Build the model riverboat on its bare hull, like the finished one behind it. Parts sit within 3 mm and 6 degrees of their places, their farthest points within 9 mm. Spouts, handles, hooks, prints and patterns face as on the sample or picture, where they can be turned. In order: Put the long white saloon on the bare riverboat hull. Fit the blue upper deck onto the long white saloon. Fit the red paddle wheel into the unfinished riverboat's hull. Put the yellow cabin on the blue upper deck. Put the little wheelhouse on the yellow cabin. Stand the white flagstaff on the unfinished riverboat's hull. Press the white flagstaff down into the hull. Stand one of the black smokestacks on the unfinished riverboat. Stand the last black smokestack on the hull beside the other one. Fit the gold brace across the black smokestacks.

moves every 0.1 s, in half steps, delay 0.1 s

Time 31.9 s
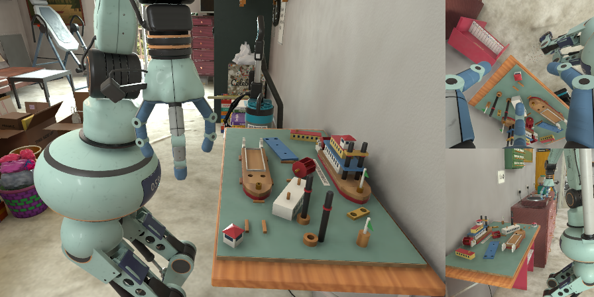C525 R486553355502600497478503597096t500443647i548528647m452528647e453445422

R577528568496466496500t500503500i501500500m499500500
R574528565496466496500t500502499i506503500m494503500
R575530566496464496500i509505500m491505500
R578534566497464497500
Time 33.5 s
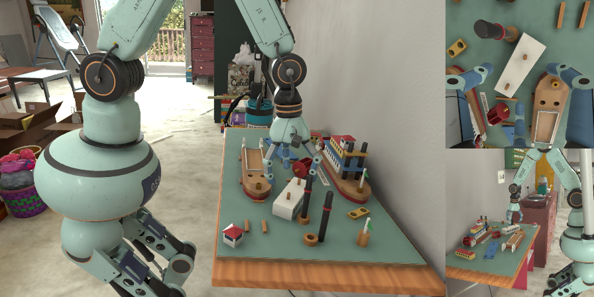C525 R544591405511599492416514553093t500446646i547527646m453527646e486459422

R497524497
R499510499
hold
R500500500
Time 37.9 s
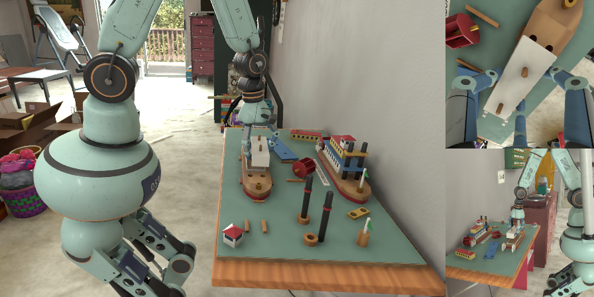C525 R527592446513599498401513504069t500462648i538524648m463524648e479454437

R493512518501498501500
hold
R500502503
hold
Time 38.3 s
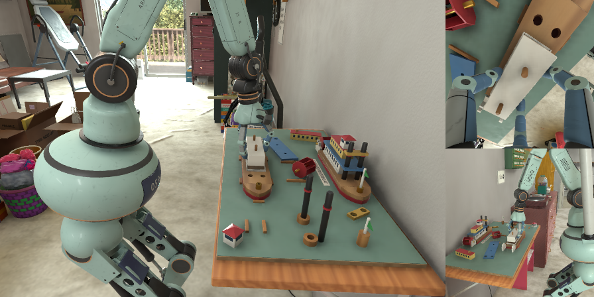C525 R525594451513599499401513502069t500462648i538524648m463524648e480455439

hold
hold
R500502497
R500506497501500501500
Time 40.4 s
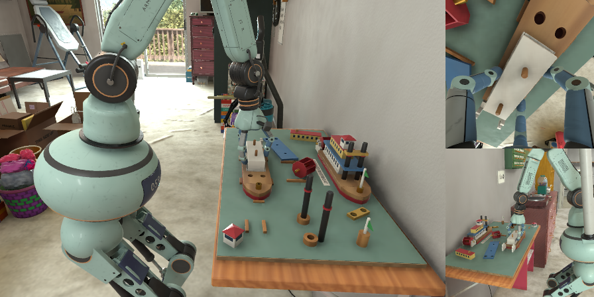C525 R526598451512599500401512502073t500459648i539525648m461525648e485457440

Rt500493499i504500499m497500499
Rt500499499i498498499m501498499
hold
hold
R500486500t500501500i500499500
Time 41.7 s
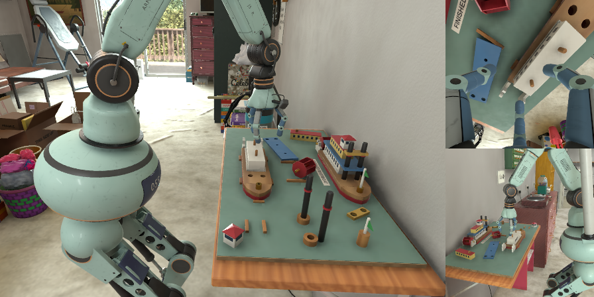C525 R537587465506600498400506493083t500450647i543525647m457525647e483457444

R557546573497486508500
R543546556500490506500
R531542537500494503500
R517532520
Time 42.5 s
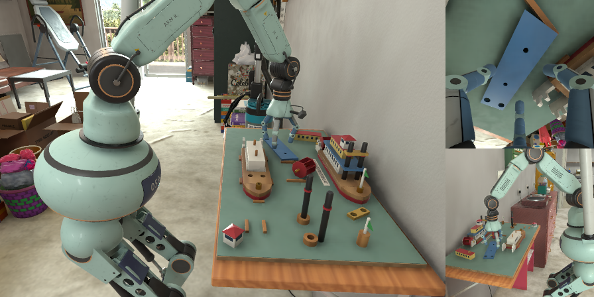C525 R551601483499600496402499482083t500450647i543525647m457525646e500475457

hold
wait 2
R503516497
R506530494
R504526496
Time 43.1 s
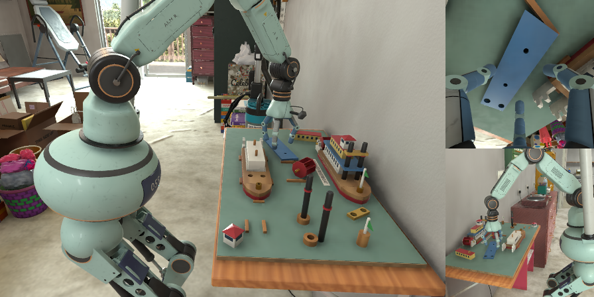C525 R551602483500600496402499482083t500450647i543525647m457525646e501476457

R500516500
hold
hold
hold
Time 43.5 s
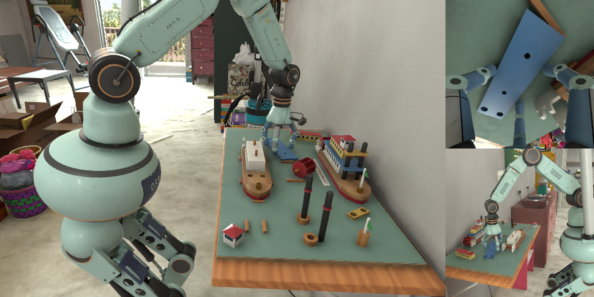C525 R552606483500600496402499482083t500450647i543525647m457525646e503478458

Rt500518500i486492500m513492500
hold
Rt500518499i486492499m513493500
Rt500523496i487490498m513490499
Rt500524495i487487497m514489498
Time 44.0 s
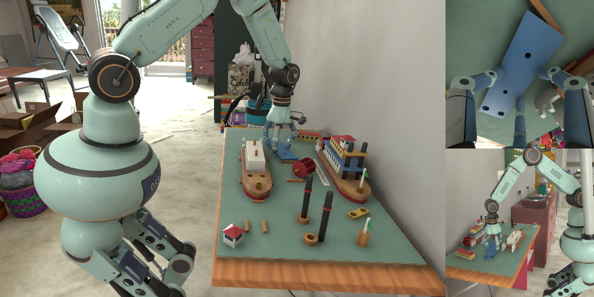C525 R552605483500600496402499482064t500462648i533521647m464522647e503478458

Rt500526493i489486497m514488497
Rt500528490
R497506497499500501500t500529488i491485496m513487496
Rt500529488m512486496
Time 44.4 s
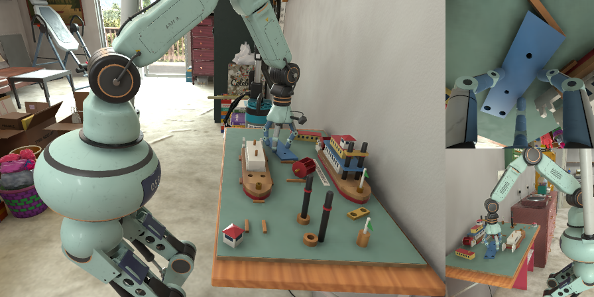C525 R552605483500600496402500482062t500465648i530523648m464525649e502478458

R499506499
hold
hold
R497492500
R497478500500504500500
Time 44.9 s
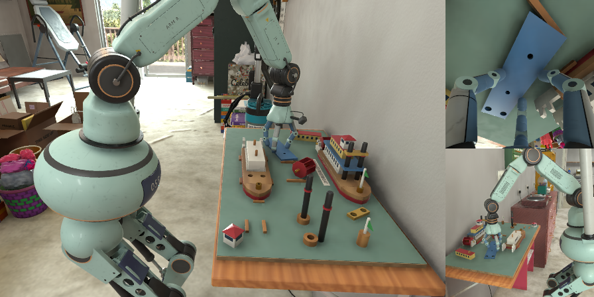C525 R552605483500600496402499482062t500466647i530525648m464526648e503478458

R499460499500520500500
R497452497500538500500
R499450496500554497500
R497450494500568497500
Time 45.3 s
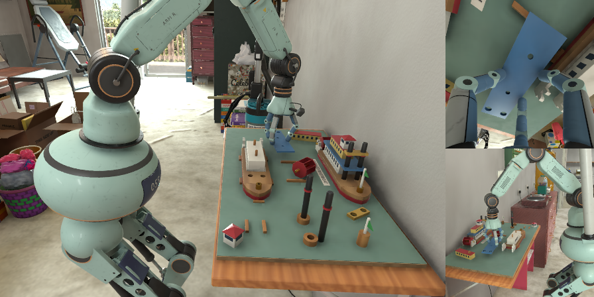C525 R552596482500600496400500503062t500466647i530525648m464526648e499473456

R494454494501572499500
R493458493501572499500
R494462491500572497500
R493464490500572500500
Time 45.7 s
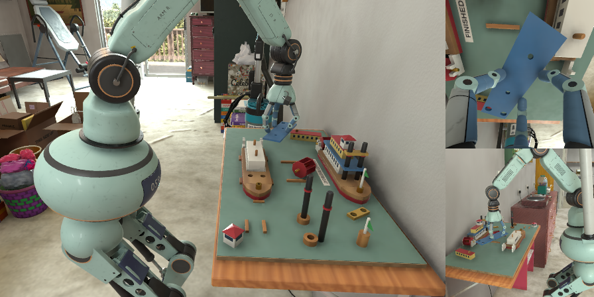C525 R551586481500600497416502554062t500466647i530525648m464526648e494467453

R490468487500572500500
R490470484501572499500
R489472483500574497500
R488476481499572499500
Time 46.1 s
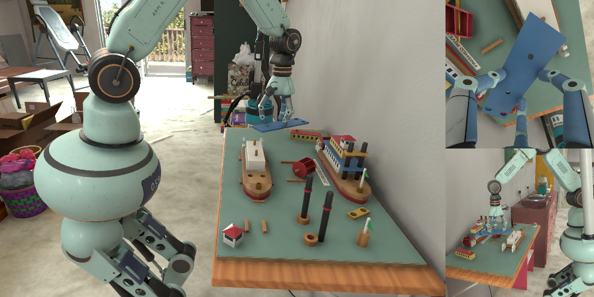C525 R548579478500600498458502591062t500466647i530525648m464526648e489463450

R485480479500570500500
R485482476501572499500
R483486474501574499500
R481492474500572500500
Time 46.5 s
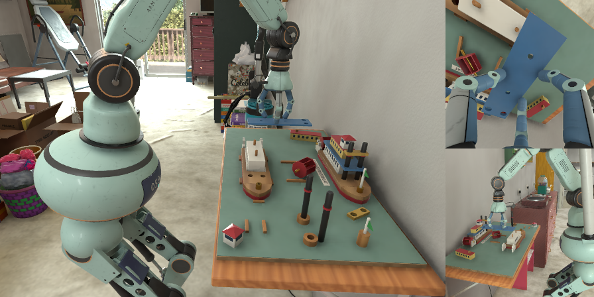C525 R545575473500600498511502599062t500466647i530525648m464526648e485458446

R481494471500574500500
R481498471500572500500
R479502470500572500500
R479506470500572500500
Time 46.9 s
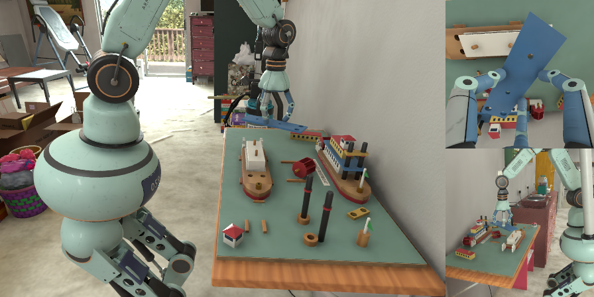C525 R541574467500600498562501578062t500466647i530525648m464526648e481455443

R478510469500572500500
R476516467500572500500
R478520466500572500500
R475522466500568500500
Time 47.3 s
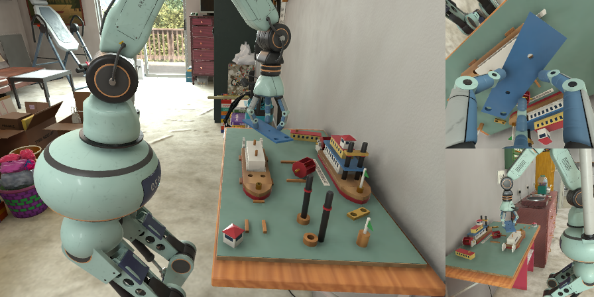C525 R535577460500600499594501533062t500466647i530525648m464526648e478454440

R476526467500554500500
R479528470499538499500
R486524480499520499500
R492518489500506500500
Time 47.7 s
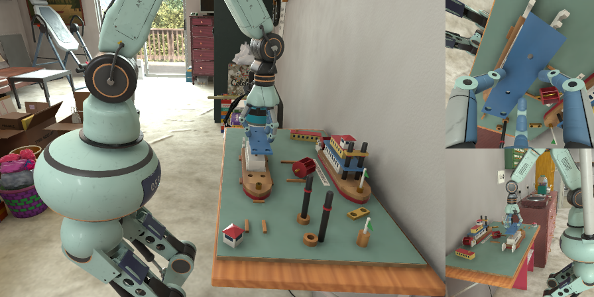C525 R531583453500600499600500497062t500466647i530525648m464526648e478453438

R497510494
R499502499500500500500
R500500500
hold
hold
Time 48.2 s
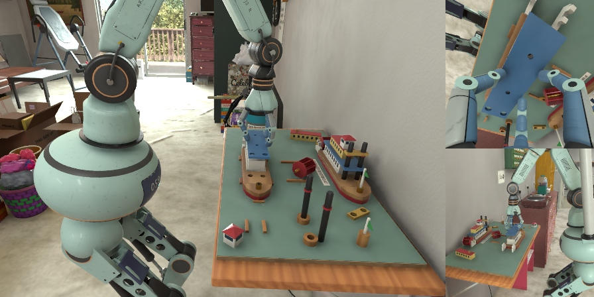C525 R530585452500600499600500495062t500466647i530525648m464526648e479454438

hold
R499502501
R499504501
R500506500
R500506500
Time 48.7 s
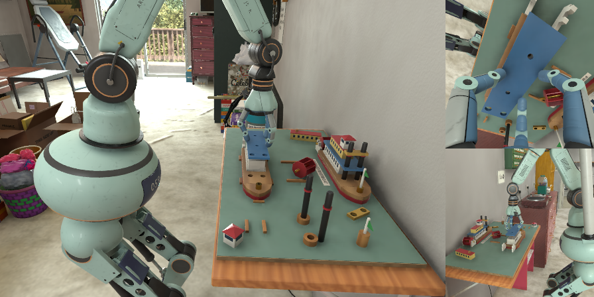C525 R530585452500600499600500496062t500466647i530525648m464526648e479454438

R500508500
R500510500
R500510500
R500510500
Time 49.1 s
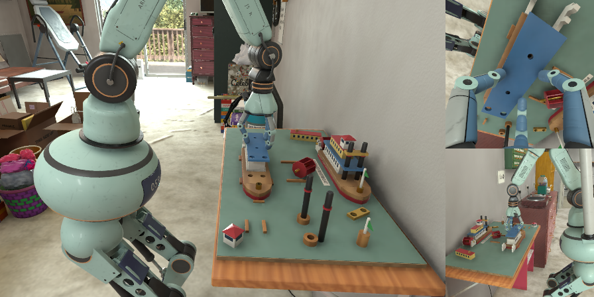C525 R530587452500600499600500496062t500466647i530525648m464526648e481455438

R500508500
R500512500
R500516500
R500516500t500502499
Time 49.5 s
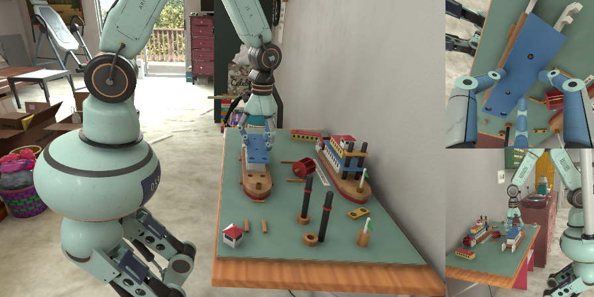C525 R530589452500600499600500496062t500467647i530525648m465527648e482456438

R500516500500500497500t500503499
R499516499t500506498i493483497
R496516499499500501500t500513497i495487498m514489496
R494518500t500518496
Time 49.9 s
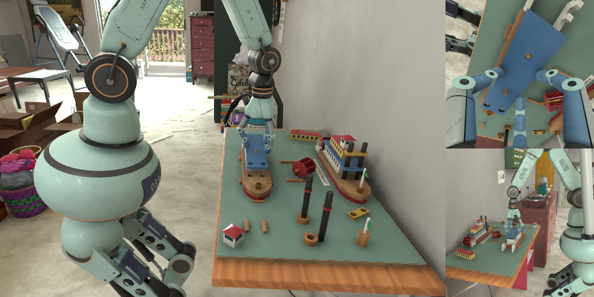C525 R530590452501600500600499495061t500462647i528522646m464522648e483456438

R496520501t500523494
R497522500
hold
hold
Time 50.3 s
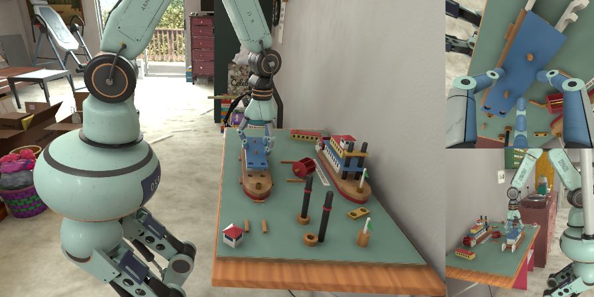C525 R530592452500600500600500495061t500464647i529523647m465524648e484457439

Rt500507499
Rt500510498
Rt500509499i496490499m510490498
R497506500t500504500i499497500m503498500
R497498500t500499500i501502500m499501500
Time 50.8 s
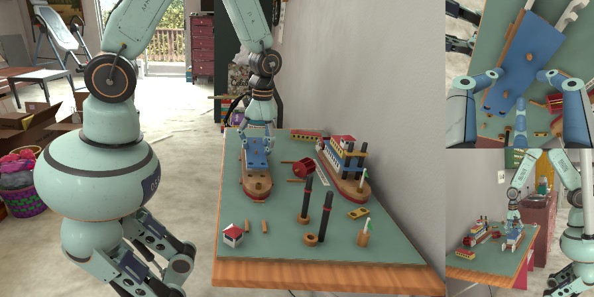C525 R530592452500600499600500495061t500463647i529522647m465523648e484457439

R497496500t500497500i503502500m497502500
Rt500495500i505503500m495503500
Rt500485500i514505500m486506499
Ri513503500m490503499
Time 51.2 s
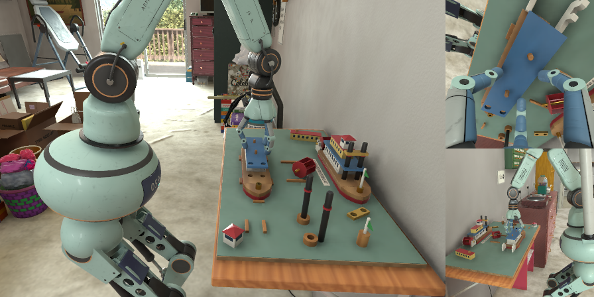C525 R530591452500600499600500495067t500461647i531525647m462525648e484457439

Rt500492499i510501499m496499499
Ri504499499
Rm502498499
Ri501499500
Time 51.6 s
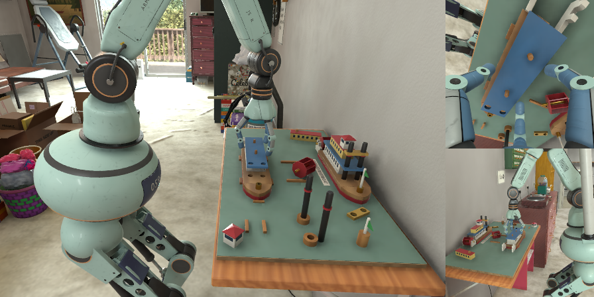C525 R530591452500600499600500496087t500449647i544526646m455526647e484457439

Rt500506500i495496500m504497500
R500498500t500512500i490493500m510494500
R501494501t500512500i490494500m510494500
R500492506t500512500i501500500m510494500
R498490510t500504500i501500500m507496500
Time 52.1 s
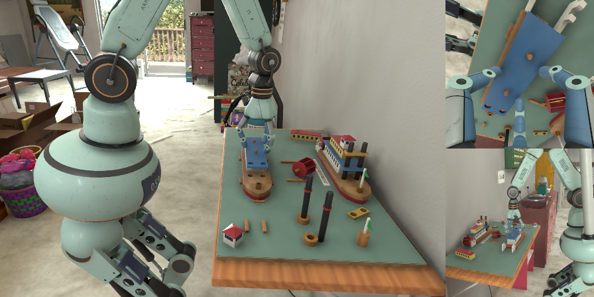C525 R530590452501600499600499495066t500460647i536521647m464521647e483456439

R498492516t500508498i488493498m510494498
R500494520t500504500i496497500m504498500
R501498524t500502500i496498500m502499500
R500500525t500513496i486492495m516491494
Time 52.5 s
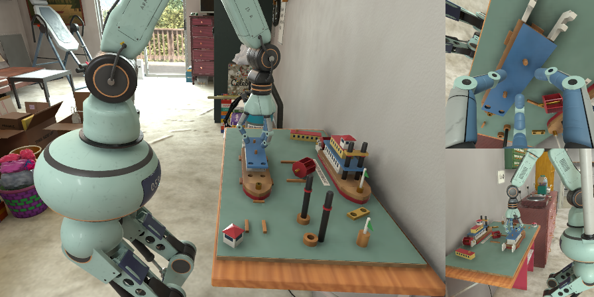C525 R530589456501600499600499495051t500468646i531518646m472516646e482456440

R500502525501500501500t500501500i496498500m501500500
R500502523t500502500i497498500m502499500
R500502520t500494502i504502502m493504503
R500502517i502501501
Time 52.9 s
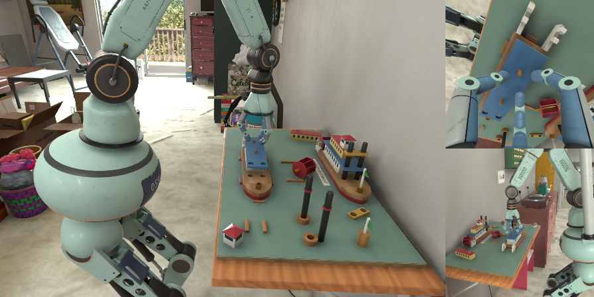C525 R530589461500600500600500496040t500472645i525515645m477514645e483457442

R500504511t500497501
R500504506
R500506503
R500508500
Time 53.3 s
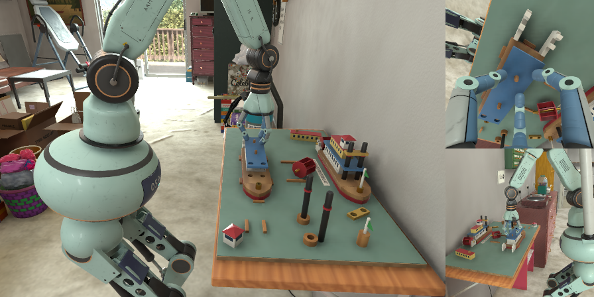C525 R530590463500600500600500495046t500469647i527515646m473516647e483457443

R500508500
R500510500
R500510500
R500514500m499500500
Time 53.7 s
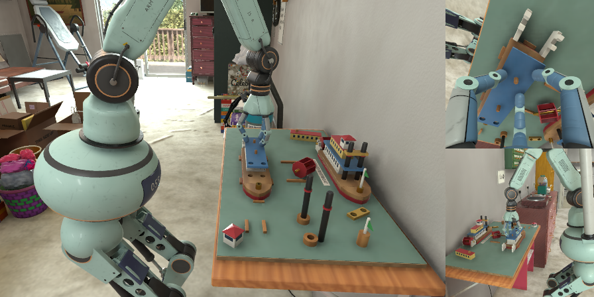C525 R530591463500600500600500496046t500469646i527515646m473516646e485458444

R500518500
R500518500
R500520500i500501501
R500522500t500502500i498499500m502499500
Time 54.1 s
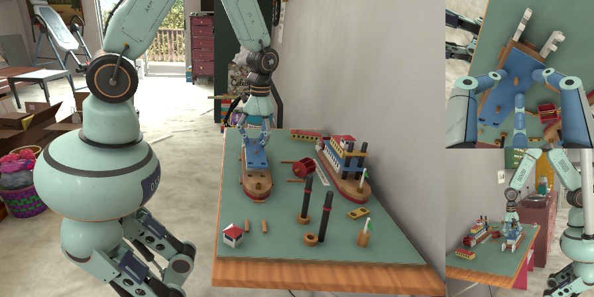C525 R530592463500600500600500496046t500468646i527515646m473516646e485458444

Rt500506498i492496498m507496498
Rt500511497i487493496m513493496
R500518500t500513496i484491494m515491494
R503512500i490494496m510494496
R504504499t500493504i512506505m489506505
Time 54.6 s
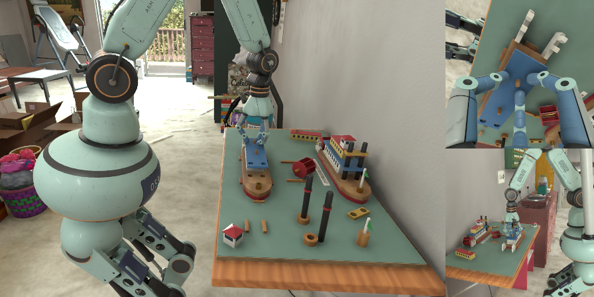C525 R529593463499600500600501496026t500475643i516510642m484510642e486459444

R504494499t500487505i515508506
R501492499t500485506
Rt500490503i507504502m492504502
Ri503502501
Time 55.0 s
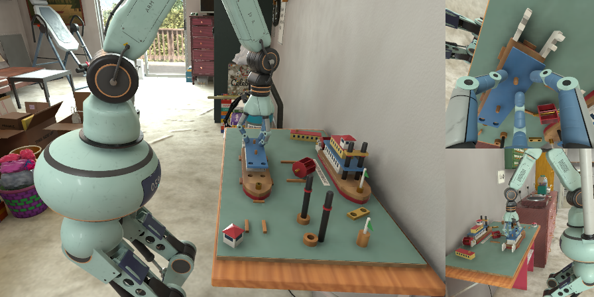C525 R530592463500600500600500495044t500468647i525514646m476514646e485458444

R500500500t500499500i501501500m498501500
R500498500t500499499i504503500m495503500
R500490500t500491499i512507500m488507500
R501478499
